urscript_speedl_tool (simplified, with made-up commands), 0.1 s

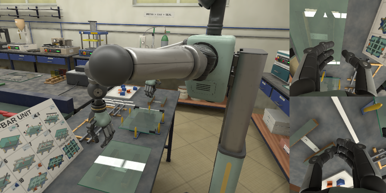R 61 495 1325, -4 100 -5, -70 -6 -71, 3, tips 0 -11 145, 23 6 146, 0 10 147, -23 8 147. L -176 466 664, 0 100 -1, -96 1 27, 20, tips 0 20 144, 23 -18 146, 0 -18 146, -23 -19 146. Base. Camera 1456, 1 36 93, 100 -3 0

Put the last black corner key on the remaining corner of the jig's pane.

right: speedl(in_tool([0.085, 0.258, 0.021, 0.00, 0.02, -0.41]), a=5)
right: rq_move(255)
right: set_thumb([0.000, 0.000, 0.000])
right: set_index([0.000, 0.000, 0.000])
right: set_middle([0.000, 0.000, 0.000])
right: set_ring([0.000, 0.000, 0.000])
left: speedl(in_tool([0.000, 0.000, 0.000, 0.00, 0.00, 0.00]), a=5)
left: rq_move(215)
left: set_thumb([0.000, 0.000, 0.000])
left: set_index([0.000, 0.000, 0.000])
left: set_middle([0.000, 0.000, 0.000])
left: set_ring([0.000, 0.000, 0.000])
set_base([0.000, 0.000, 0.00])
